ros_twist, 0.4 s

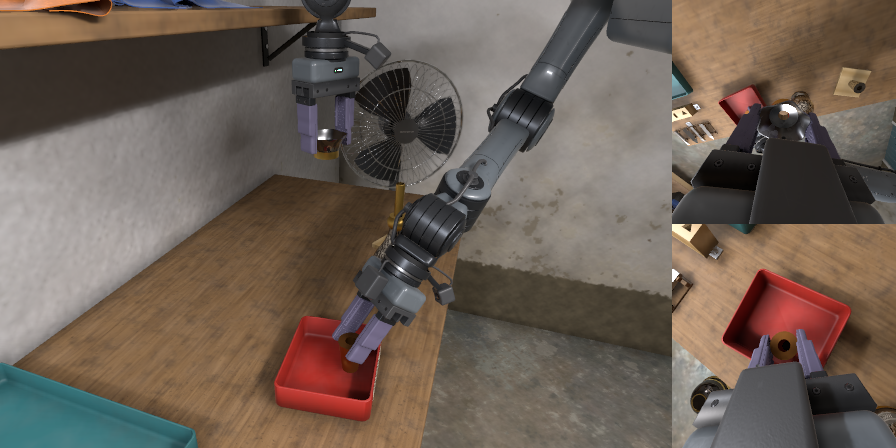R 417 235 49, 47 37 -80, 62 -79 0, 35. L 498 59 295, 0 0 -100, -54 -84 0, 63. Base. Camera 334 710 488, 20 -87 -45, -97 -23 1

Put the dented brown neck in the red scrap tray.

right_twist: {linear: {x: 0.000, y: 0.000, z: 0.000}, angular: {x: 0.00, y: 0.00, z: 0.00}}
right_gripper: {position: 0.072}
left_twist: {linear: {x: 0.000, y: 0.000, z: 0.000}, angular: {x: 0.00, y: 0.00, z: 0.00}}
left_gripper: {position: 0.053}
cmd_vel: {linear: {x: 0.000, y: 0.000}, angular: {z: 0.000}}
